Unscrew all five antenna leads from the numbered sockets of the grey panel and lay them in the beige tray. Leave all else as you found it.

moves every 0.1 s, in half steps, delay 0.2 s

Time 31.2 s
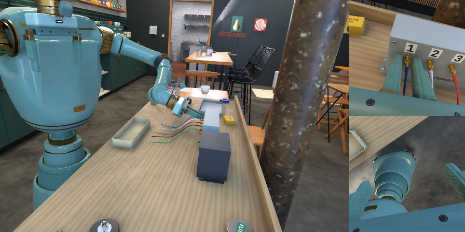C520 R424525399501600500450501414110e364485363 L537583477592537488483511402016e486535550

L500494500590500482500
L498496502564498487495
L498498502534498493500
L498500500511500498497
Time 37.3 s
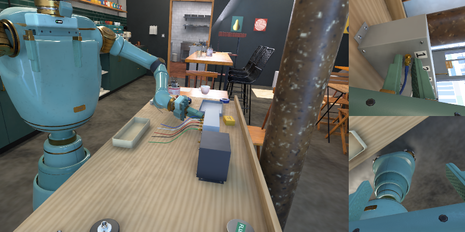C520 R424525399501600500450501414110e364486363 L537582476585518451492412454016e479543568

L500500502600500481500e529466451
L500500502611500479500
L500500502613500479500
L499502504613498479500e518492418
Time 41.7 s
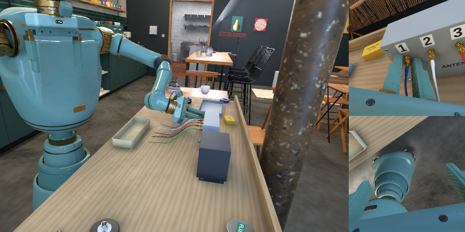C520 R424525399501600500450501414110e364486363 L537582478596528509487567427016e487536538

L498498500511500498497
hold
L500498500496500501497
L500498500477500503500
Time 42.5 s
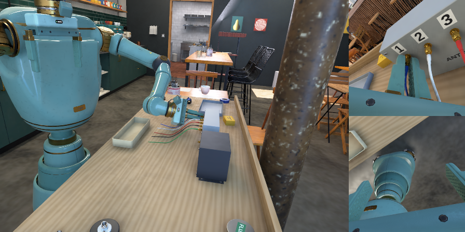C520 R424525399501600500450501414110e364485363 L537583478596527511488572431008e487536538

L500500498387498521500
L500498498387498521500
L500498498389498523500
L500496498389498523500e476518564
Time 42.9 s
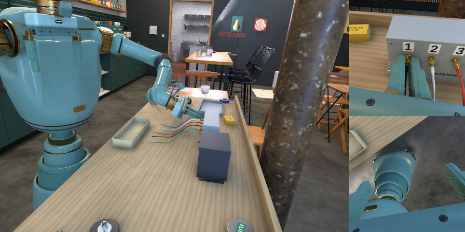C520 R423525400501600500450501414110e364486363 L537583477592538486482507402008e487535551

L500496498391498522500
L500496498410498518500
L500496500438498513508
L500498500466498507500
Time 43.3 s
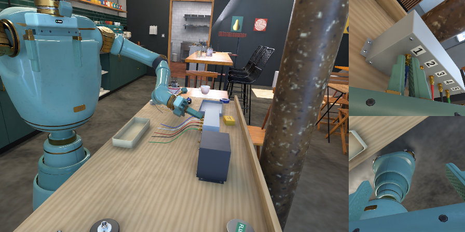C520 R424525400501600500450501414110e364486363 L537582477586527457487430430008e481539566

L500502502493498503500
L500500502521498496500e510484490
L498500500549498492500
L500500500579500484500
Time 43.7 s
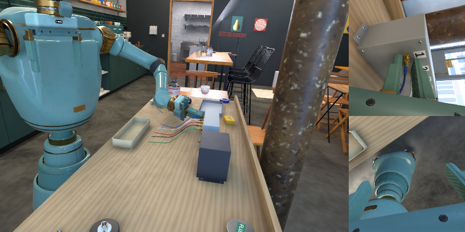C520 R424525399501600500450501414110e364485363 L537582476585519451491413451016e479542568

L500504502600500481500
L499502504611500479500e528474438
L499500504613500479500
L499498504613498479500
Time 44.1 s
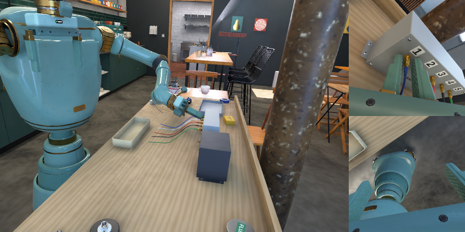C520 R424525399501600500450501414110e364485363 L537582477588532465485449415016e483537562

L499498504613498479500e511498412
L500498502611498479500
L500496502609498478500
L498496502590498482500
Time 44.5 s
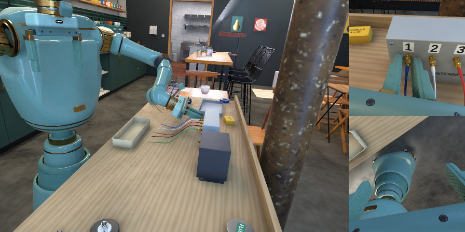C520 R424525399501600500450501414110e364485363 L537583478593536496483532407016e487535546

L498496502564500487500
L498498502534500493500
hold
L500500500
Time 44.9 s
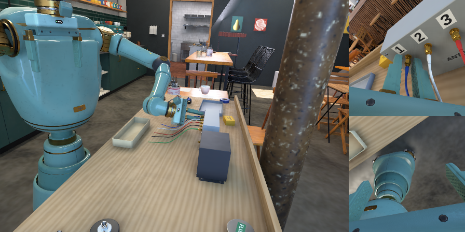C520 R424525399501600500450501414110e364485363 L537582478597521516491584447016e486537533

hold
hold
hold
hold
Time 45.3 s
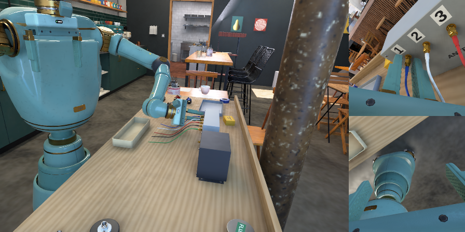C520 R424525399501600500450501414110e364485363 L537582478597519517492587451016e485538532

L500498502500500500495
hold
L500500500500500500497
hold
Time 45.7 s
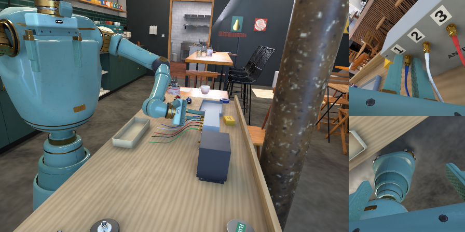C520 R424525399501600500450501414110e364486363 L537582478597519517492587451010e485538532

L500498502500500500497
hold
hold
L500498500485498501500
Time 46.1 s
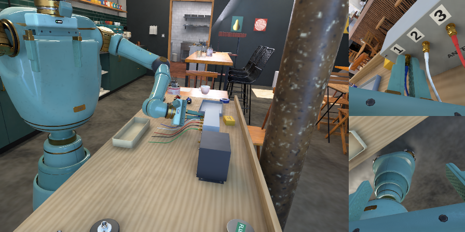C520 R424525399501600500450501414110e364486363 L536582478597519517491587451008e485538532

L500500500462498506500e506490518
L502502500434500512500
L502502498408500517500
L502502498391500520500
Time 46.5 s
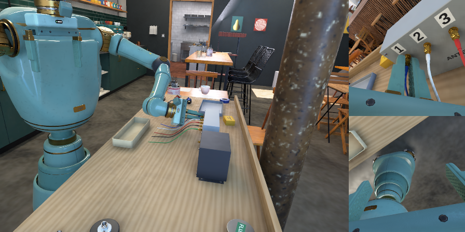C520 R424525399501600500450501414110e364486363 L536582478596523515490579440008e486537534

L500502498387500521500
L500500498389498523500e491498580
L500500498387498523500
L500500498387498523500
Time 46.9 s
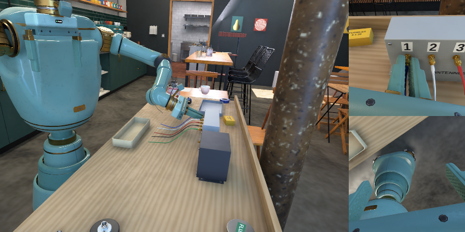C520 R423525400501600500450501414110e364486363 L537583477592537489482515403008e487535550

L501498496389498523500e474526556
L500498498402498520500
L500498498427498517508
L500498498455498511500
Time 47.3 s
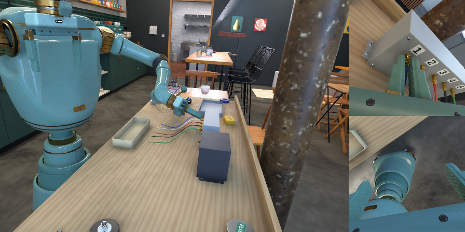C520 R423525400501600500450501414110e364486363 L537582477586526456487429431008e481540566

L500500498481498504500
L500502500511498498500
L500500502538498494500
L500500502566500488500e523470476
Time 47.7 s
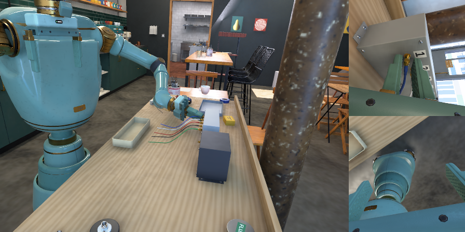C520 R424525399501600500450501414110e364486363 L537582476585517450491412454016e479543568

L500502502592500483500
L500500502609500480500
L499500504613500479500e525476430
L499500504613500479500
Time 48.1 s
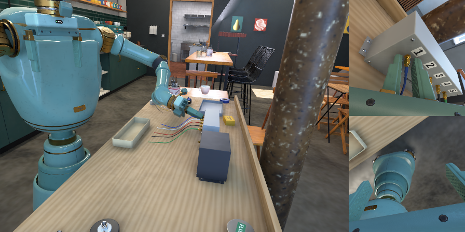C520 R424525399501600500450501414110e364486363 L537582477587531462486442420016e483538563

L499500504613498477500
L500500502615498478500
L500498502613498477500e499508412
L498494502596498482500
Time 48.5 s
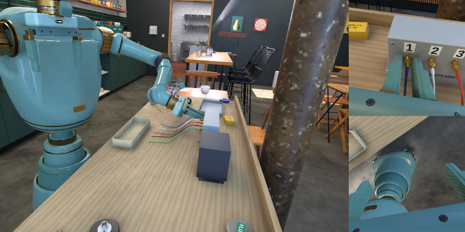C520 R424525399501600500450501414110e364486363 L537583477593537492483523404016e487535548

L498494502577500486495
L498498502547500492500
L500500502519500496497
hold
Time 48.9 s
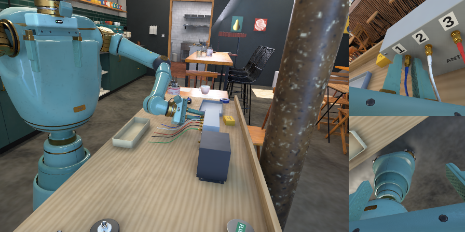C520 R424525399501600500450501414110e364486363 L537582478596522515490582444011e486537533

L500498500500498500497
hold
L500498500498500500500
L500500500483500503500
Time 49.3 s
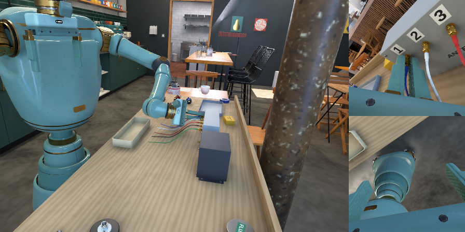C520 R424525399501600500450501414110e364486363 L537582478597519517491587451008e486537531

L500500500460500506500
L500502500432500512500
L500502500404500518500e508484567
L500502498387500523500
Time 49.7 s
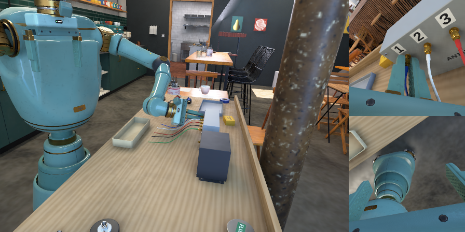C520 R424525399501600500450501414110e364486363 L537583478596525513489575434008e486536537

L498502498380498523500
L498500498380498523500
L498500498385498522500e482510576
L498498498382498524500
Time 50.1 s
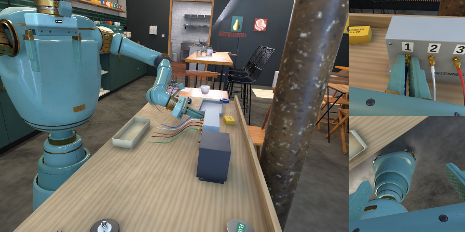C520 R423525400501600500450501414110e364486363 L537583477592538487482510402008e486535550

L498498498382498524500
L498496498399498521500e472536537
L498496498423498516500
L498498498448498511500
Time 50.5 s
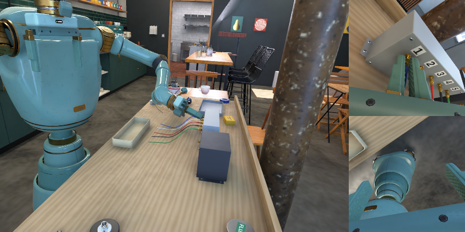C520 R424525400501600500450501414110e364485363 L537582477586523454488423438008e480541567

L498498500474498507500
L496498499
L494498501
L494498501500500500500
